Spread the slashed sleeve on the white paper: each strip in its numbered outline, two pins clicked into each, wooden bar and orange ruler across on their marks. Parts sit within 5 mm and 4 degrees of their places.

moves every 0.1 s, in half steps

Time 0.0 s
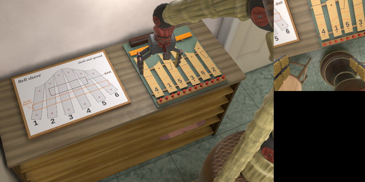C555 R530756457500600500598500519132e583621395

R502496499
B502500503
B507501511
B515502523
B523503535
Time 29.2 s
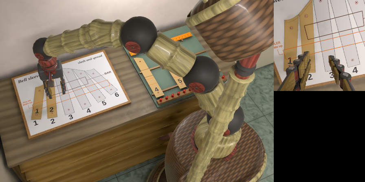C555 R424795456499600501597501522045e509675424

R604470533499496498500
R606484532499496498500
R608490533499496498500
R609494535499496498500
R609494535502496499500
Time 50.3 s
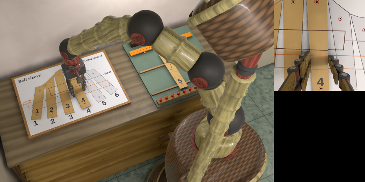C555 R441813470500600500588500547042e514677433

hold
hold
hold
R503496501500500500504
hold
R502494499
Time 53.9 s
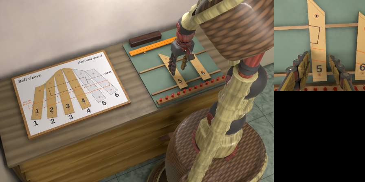C555 R558804497499600500591501541046e576652435

hold
R500498500
hold
hold
R499498498
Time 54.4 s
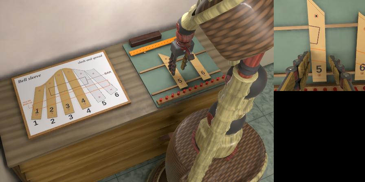C555 R558804497500600500591500541046e575652436

hold
hold
R500498500
hold
R499506498
R496516497
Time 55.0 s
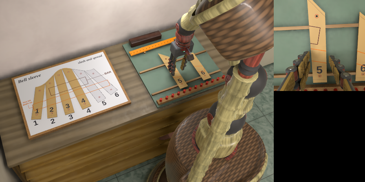C555 R557806497500600500591500541046e575652436

R496524497
R499524498
R502520499
R501518497
R501514497
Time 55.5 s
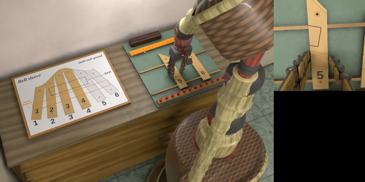C555 R557812496500600500591500541046e574655441

R499508498
R500500500
hold
R502496499500500500495
hold
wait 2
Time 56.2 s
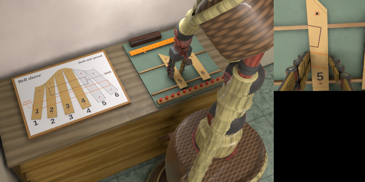C555 R557813497500600500591500541044e573656442

hold
hold
hold
hold
hold
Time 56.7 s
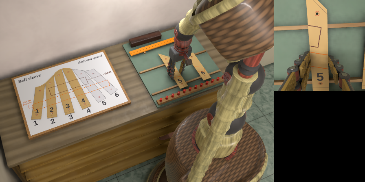C555 R557813497500600500591500541042e573656442

hold
R501496497
hold
hold
R501498497
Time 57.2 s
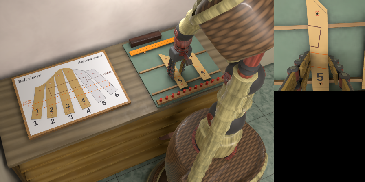C555 R557813496500600500591500541042e573656441

hold
hold
R499490498
R499480498
R499464498
R499452498
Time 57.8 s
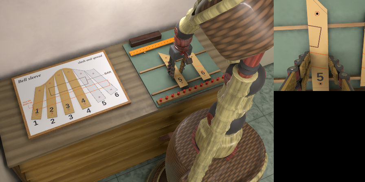C555 R557809496500600500591500541042e574654439

R484440494500498500500
R463432491
R433440485500496500500
R408452479500494500500
R393468475498494501500
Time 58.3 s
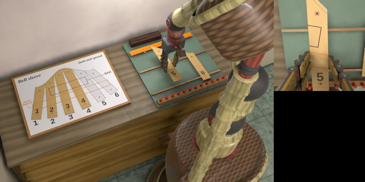C555 R544795494500600500590500543042e572648429

R389478475498494501500
R389490475499494503500
R386496474499494503500
R386498474499494503500
R386498474499494503500
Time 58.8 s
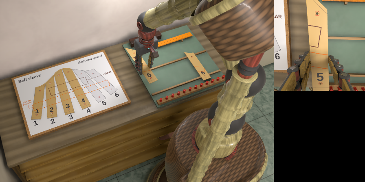C555 R515792488501600500588499548042e561650428

R386498474
R386500474499496503500
R388504473499494503500
R389510475499494503500
R390516477499494503500
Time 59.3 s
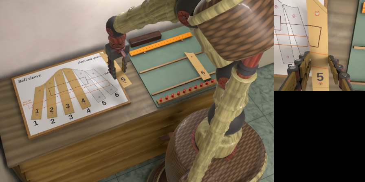C555 R485793481501600500585499552042e546655430

R392524478499494503500
R404532479499494503500
R418538481499496503500
R438540485499496503500
R453538489
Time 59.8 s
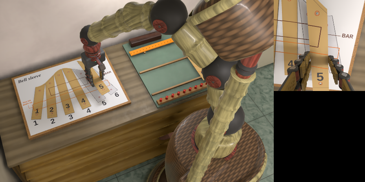C555 R462802476501600500583499556042e529665433

R471530494
R483520497501498502500
R493510499
hold
hold
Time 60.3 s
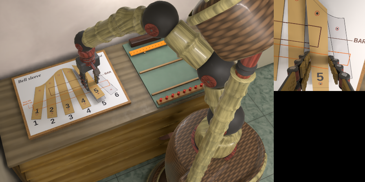C555 R457807475500600500582500557042e525669434

hold
hold
hold
R504496500
hold
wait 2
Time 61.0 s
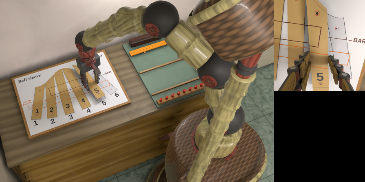C555 R457807475500600500582500557042e525669434

R503506501501498502500
R503516501501496502500
R503522501500496500500
R501522502
R502518499
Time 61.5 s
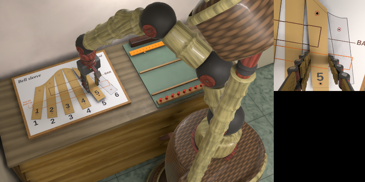C555 R457812476500600500581500559042e523671435

R504510498
R502502499
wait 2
R503500501500500500504
hold
R503494501
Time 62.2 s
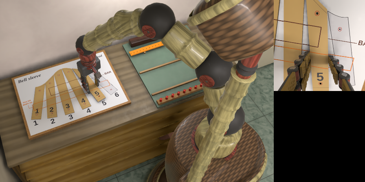C555 R457813476500600500581500559042e523672435

R502482499
R504462500
R509440500
R527428505501502502500
R553424513500504500500
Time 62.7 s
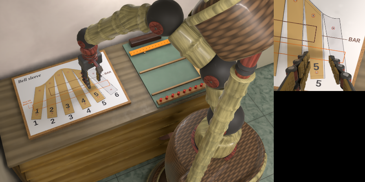C555 R461801476499600501581500558046e528666433

R580436520498506501500
R598452524
R608472526499504498500
R610482527501506497500
R612492527501506497500
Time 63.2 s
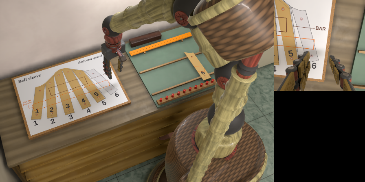C555 R486792483499600500584501554046e546655430

R614496526499504498500
R612498527499504498500
R612498527501504497500
R612498527501506497500
R612498527
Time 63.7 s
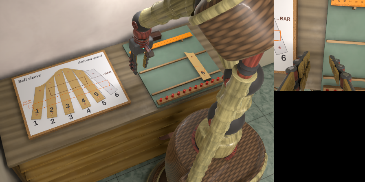C555 R515792489499600500586501550046e560650429

R613498528502504499500
R615498528501504497500
R615498528501506497500
R612498527501506497500
R612500527
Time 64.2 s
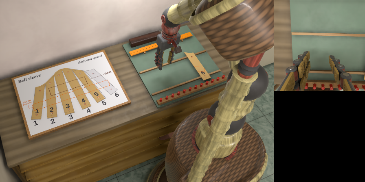C555 R544792496499600500588501547046e572648428

R612502527501504497500
R613504528501506497500
R612508527501506497500
R611516525501504497500
R607526525501504497500
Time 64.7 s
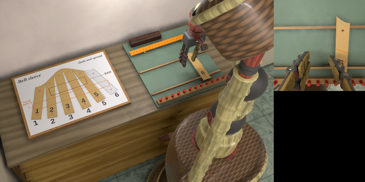C555 R572795503498600500590502543046e581649432

R595532524501504497500
R577536519501504497500
R557532513
R535526508501502497500
R518514505
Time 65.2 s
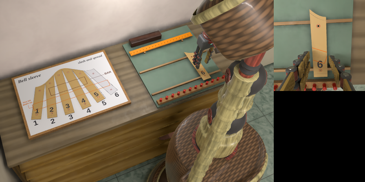C555 R588804507499600500591501540046e587653440

R507506501
hold
hold
hold
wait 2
R496496497
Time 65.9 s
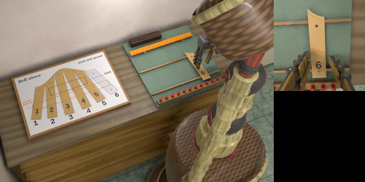C555 R588804507499600500591501540046e588653441

hold
hold
hold
R497508499
R495520498
R495526498
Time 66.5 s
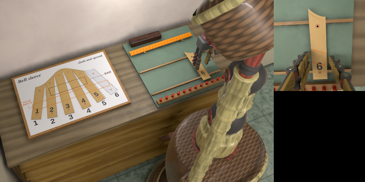C555 R587806507499600500591501540046e587654443

R499524498
R501520497
R501516497
R499510498
R499506498
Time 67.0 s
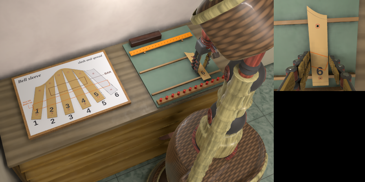C555 R587812507499600500591501540046e587657447

hold
hold
R500498496500500500495
hold
hold
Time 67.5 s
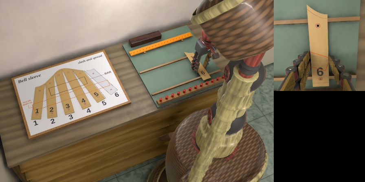C555 R587813507499600500591501540046e587658447

hold
hold
hold
hold
hold
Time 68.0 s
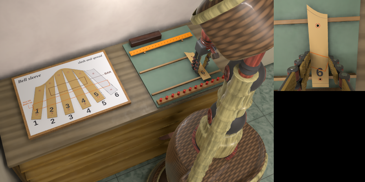C555 R587813507499600500591501540042e587658447

R499488498
R499478498
R499462498
R496452497
R482440495500496500500
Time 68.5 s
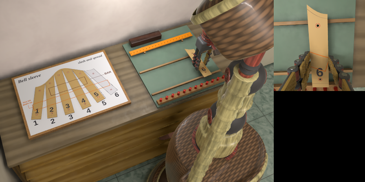C555 R587805506499600500591501541042e587654442

R463436491500494500500
R436440486500494500500
R414452481500494500500
R399468477500492500500
R394478477500492500500
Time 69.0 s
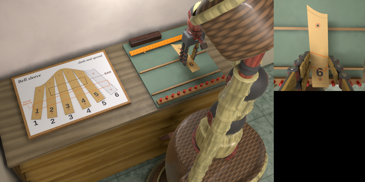C555 R567793503501600501589499546042e581648432

R391488474498492501500
R391494474499492503500
R391498476499492503500
R391498476499492503500
R390498477499492503500
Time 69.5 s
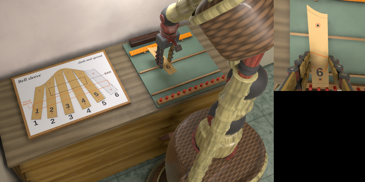C555 R538792497501600500585499553042e571649430

R391498474499492503500
R391498474499490503500
R391500474499492503500
R390500477500492504500
R391502476499492503500
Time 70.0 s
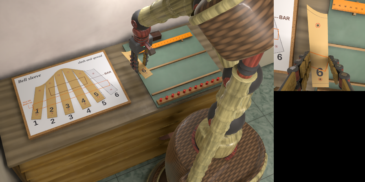C555 R510792491501600500581499559042e559651431

R392504478499492503500
R392510478499492503500
R395520479499492503500
R401528478499492503500
R414534481499492503500
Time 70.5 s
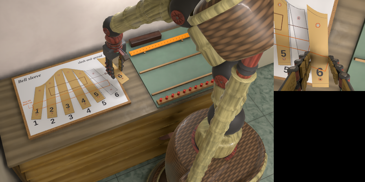C555 R483797485501600500576499565042e544658434

R428536483500494504500
R446536488500496504500
R461534492499496503500
R474528497
R486518498501498502500
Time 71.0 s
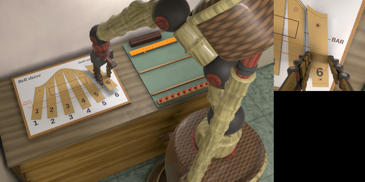C555 R471806483501600500574500567042e533665436

R495508498
hold
hold
R503496501
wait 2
R503496501
R504496500
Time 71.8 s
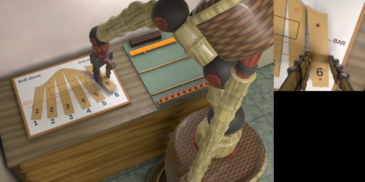C555 R470807483500600500574500568042e532666436

hold
hold
hold
R503506501500496500500
R503516501500494500500
R503524501
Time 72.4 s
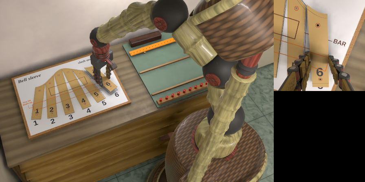C555 R471810483500600500572500570042e532667437

R503524501
R504518500
R504510498
R502502499
hold
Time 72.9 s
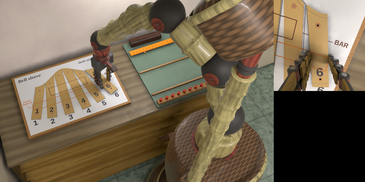C555 R471813483500600500572500570041e530669438

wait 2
R501500497500500500504
hold
R502498499
R502492499
R502480499
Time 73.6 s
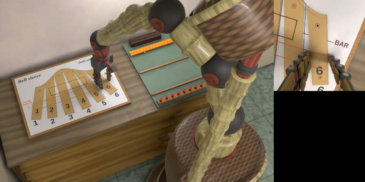C555 R471813483500600500572500570045e530669438

R498462496501502502500
R490450494501506502471
R466456485500512500500
R445472477500516500500
R440494475500514500500
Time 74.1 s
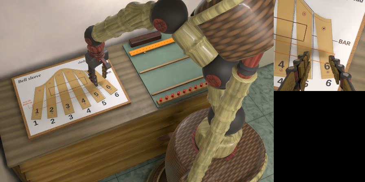C555 R464804480500600501577500564045e530666435

R450506479498512501500
R466510485498508501500
R479506492499506503500
hold
hold
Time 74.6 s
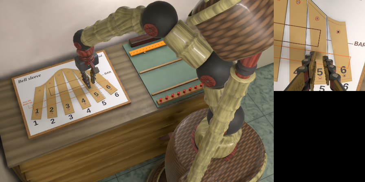C555 R455807477500600500581500558017e524669434

R502496499
R502496499
R502498499
R502506499
R502518499
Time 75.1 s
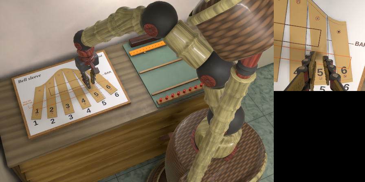C555 R455808476500600500581500558017e524670434

R502522499
R502518499
R502512499
R502508499
R502504499
